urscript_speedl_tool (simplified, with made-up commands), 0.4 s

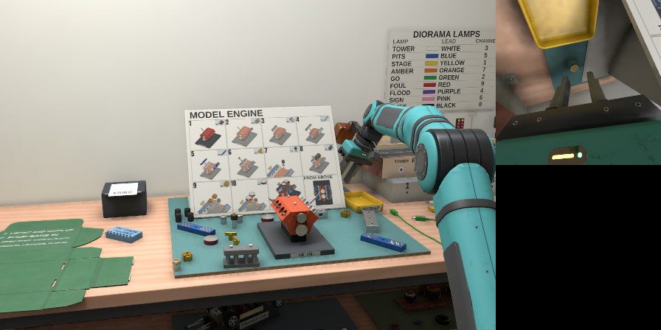R 293 408 1442, -43 88 22, -84 -30 -44, 32. Camera 473, 0 24 97, 100 1 0

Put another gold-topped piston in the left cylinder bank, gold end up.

speedl(in_tool([0.001, 0.001, 0.003, 0.00, 0.00, 0.00]), a=5)
rq_move(180)
